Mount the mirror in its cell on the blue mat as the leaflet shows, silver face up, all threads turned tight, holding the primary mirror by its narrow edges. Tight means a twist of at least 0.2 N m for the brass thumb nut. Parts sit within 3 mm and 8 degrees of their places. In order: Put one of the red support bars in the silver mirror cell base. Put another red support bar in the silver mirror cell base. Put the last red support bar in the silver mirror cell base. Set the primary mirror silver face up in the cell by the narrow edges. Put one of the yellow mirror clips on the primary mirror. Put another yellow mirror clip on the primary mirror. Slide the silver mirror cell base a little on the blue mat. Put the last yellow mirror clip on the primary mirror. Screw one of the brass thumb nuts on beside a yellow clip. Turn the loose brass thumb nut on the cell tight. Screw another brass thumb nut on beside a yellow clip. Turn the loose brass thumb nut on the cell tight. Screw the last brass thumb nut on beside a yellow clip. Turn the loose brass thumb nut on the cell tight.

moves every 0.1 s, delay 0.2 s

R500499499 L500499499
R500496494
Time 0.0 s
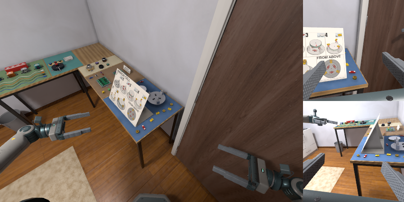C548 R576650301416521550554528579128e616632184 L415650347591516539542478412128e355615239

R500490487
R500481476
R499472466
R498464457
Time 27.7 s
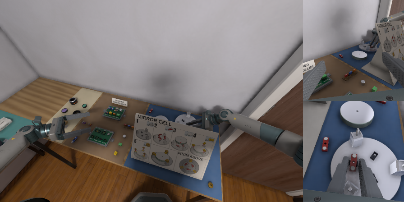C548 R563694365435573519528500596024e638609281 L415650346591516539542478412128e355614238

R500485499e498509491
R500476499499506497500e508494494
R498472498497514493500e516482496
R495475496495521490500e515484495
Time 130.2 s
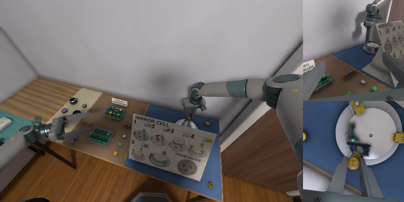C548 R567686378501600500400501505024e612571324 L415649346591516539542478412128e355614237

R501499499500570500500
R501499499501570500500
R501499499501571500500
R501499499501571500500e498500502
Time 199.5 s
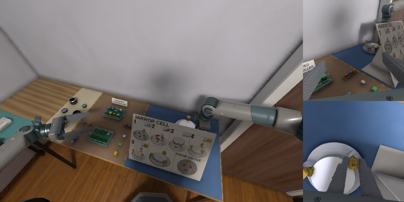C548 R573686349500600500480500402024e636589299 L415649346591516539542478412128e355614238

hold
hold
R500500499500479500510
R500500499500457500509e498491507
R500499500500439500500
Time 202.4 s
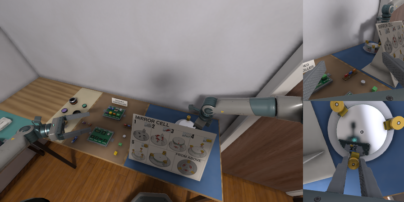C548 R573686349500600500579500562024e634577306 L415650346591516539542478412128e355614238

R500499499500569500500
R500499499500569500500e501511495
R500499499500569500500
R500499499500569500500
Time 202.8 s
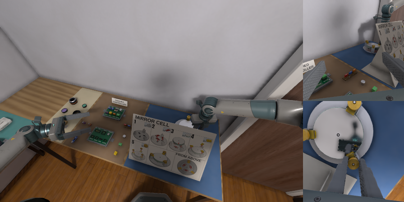C548 R573686349500600500599500489024e635581303 L415649346591516539542478412128e355614238

R500499499500569500500e500511495
R500499499500569500500
R500499499500569500500
R500499499500569500500
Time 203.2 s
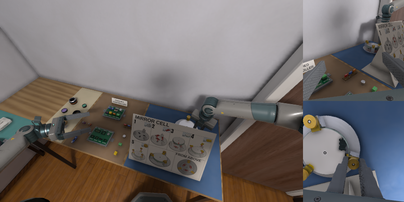C548 R573686349500600500563500422024e636585301 L415649346591516539542478412128e355614238

R500499499500562500510e498511496
R500499499500526500508
R500500499500484500500
R501500499500450500500
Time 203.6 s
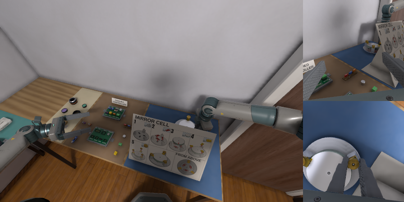C548 R573686349500600500494500400033e636588299 L415650346591516539542478412128e355614238

R500500499500436500500e498488509
R500499499500432500500
R500499499500431500500
R501499499500431500500
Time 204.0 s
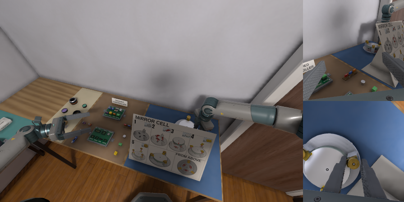C548 R573686349500600500541500409032e635585302 L415650346591516539542478412128e355614238

R501499499500431500500e497488508
R501499499500431500500
R500499499500431501500
R501499499500431500500e496488508
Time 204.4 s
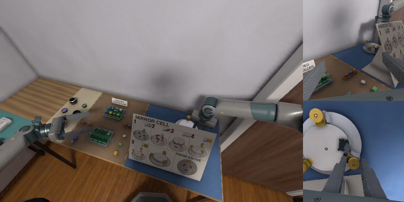C548 R573686349500600500593500464032e635581304 L415649346591516539542478412128e355614238

R501500499500431500500
R501499499500432500500
R500499499500432501500e496488508
R500499499500431501500
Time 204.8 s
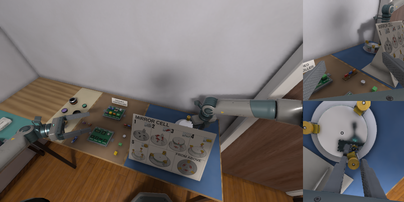C548 R573686349500600500592500540032e634578306 L415650346591516539542478412128e355614238

R501499499500431500500
R501499499500431500500
R501499499500438500468e494491508
R500499499500474500500
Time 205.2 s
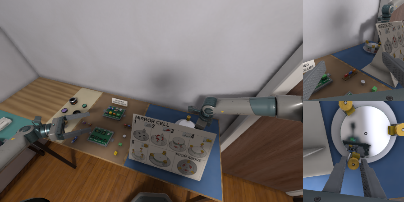C548 R573686349500600500537500593032e633574308 L415650346591516539542478412128e355614238

R500499499500516500500
R500499499500550500500e501508497
R500499499500564500500
R500499499500568500500
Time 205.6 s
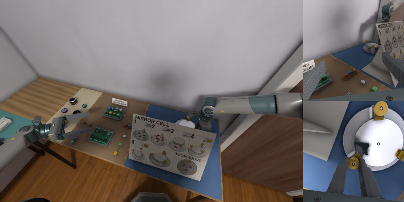C548 R573686349500600500515500599024e633574308 L415650346591516539542478412128e355614238

R500499499500568500500e503510494
R500499499500569500500
R500500499500569500500
R500500499500569500500
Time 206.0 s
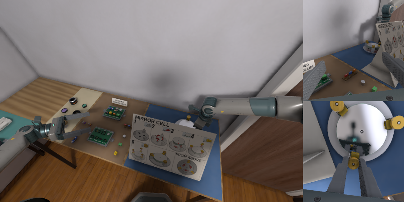C548 R573686349500600500579500562024e634577306 L415649346591516539542478412128e355614238

R500500499500569500500e501511495
R500500499500569500500
R500500499500569500500
R500500499500569500500
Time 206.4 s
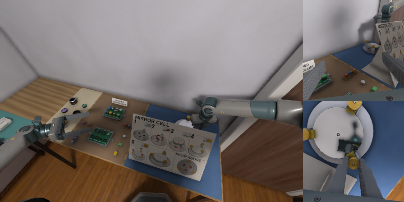C548 R573686349500600500599500489024e635581304 L415649346591516539542478412128e355614238

R500500499500569500500e500512495
R500500499500569500500
R500500499500569500500
R500500499500569500500
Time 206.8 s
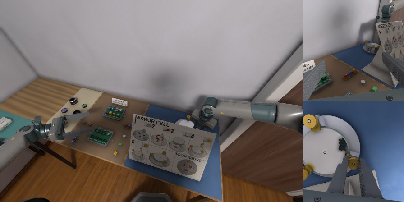C548 R573686349500600500563500422024e636585302 L415649346591516539542478412128e355614238

R500500499499565500500e498513495
R500500499499547500500
R500500499499526500500
R500500499500510500500
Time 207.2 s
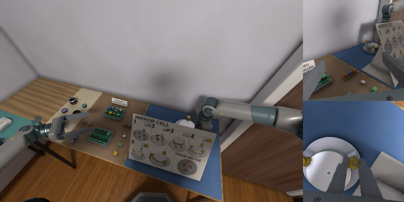C548 R573686349500600500492500400024e636589299 L415649346591516539542478412128e355614238

hold
hold
hold
R500500499500477500510
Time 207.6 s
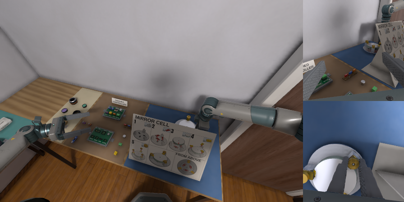C548 R573686349500600500477500403024e636589299 L415650346591516539542478412128e355614238

R500499499500454500509e498491507
R500499499500436500500
R501499499500430500500
R501499499500428500500e498486509
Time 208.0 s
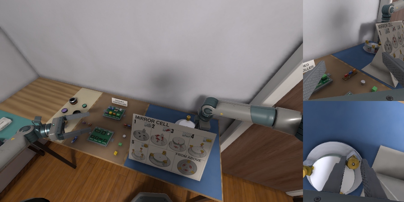C548 R573686349500600500506500400033e635587300 L415649346591516539542478412128e355614238

R501499499500428500500
R501499500500428501500
R500499499500428501500e497487508
R500499499500427501500
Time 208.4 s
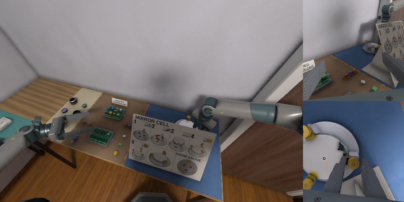C548 R573686349500600500576500435033e635583303 L415649346591516539542478412128e355614238

R501499499501427500500
R501499499500427500500
R501499499500435500468e496489508
R501499499500473500500
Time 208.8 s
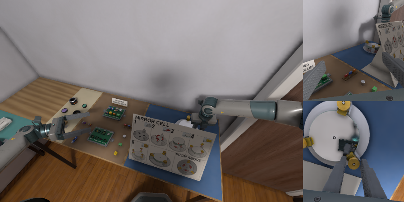C548 R573686349500600500599500512033e634579305 L415650346591516539542478412128e355614238

R500499499500517501500
R500499499500552500500e501509496
R500499499500567500500
R500499499500572500500
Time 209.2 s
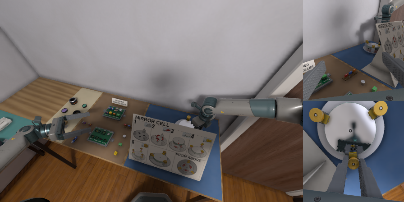C548 R573686349500600500594500535024e634579305 L415650346591516539542478412128e355614238

R500499499500572500500e501512494
R500499499500573500500
R500499499500572500500
R500499499500573500500e500512495
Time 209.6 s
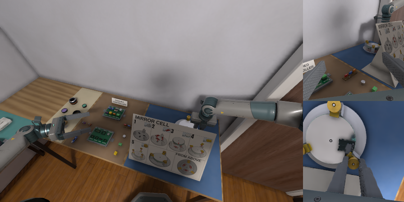C548 R573686349500600500591500458024e635583303 L415649346591516539542478412128e355614238

R500499499500572500500
R500499499500573500500
R500499499500565500510
R500499499500527500509e498504500
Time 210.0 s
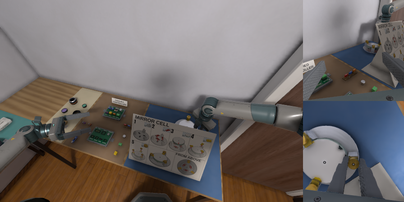C548 R573686349500600500531500405024e636587300 L415649346591516539542478412128e355614238

R500500499500483500500
R501500499500448500500
R501500500500433500500
R501499499500429500500e497487509
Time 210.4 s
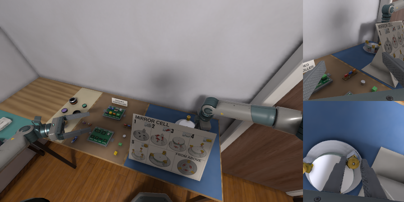C548 R573686349500600500507500400033e636587300 L415649346591516539542478412128e355614238

R501499499500428500500
R501499499500428500500
R501499499500427500500e497487509
R500499499500427501500
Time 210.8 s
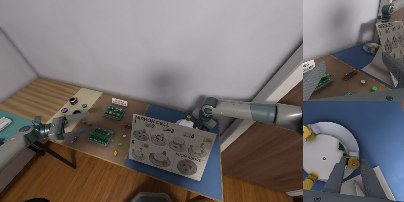C548 R573686349500600500576500435033e635583303 L415650346591516539542478412128e355614238

R500499499500427501500
R500499499500428501500e496488508
R501499499500435500468
R501499499500473500500
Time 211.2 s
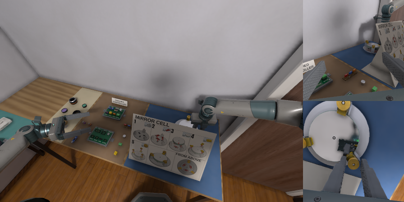C548 R573686349500600500599500512033e634579305 L415649346591516539542478412128e355614238

R501500499500517500500
R501500499500552500500e501508496
R501500499500567500500
R501500499500572500500
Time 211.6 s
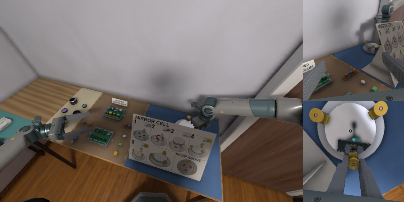C548 R573686349500600499594500535024e634579305 L415650346591516539542478412128e355614238

R500500499500573500500
R500500499500573500500e501512494
R500499499500572500500
R500499499500572500500
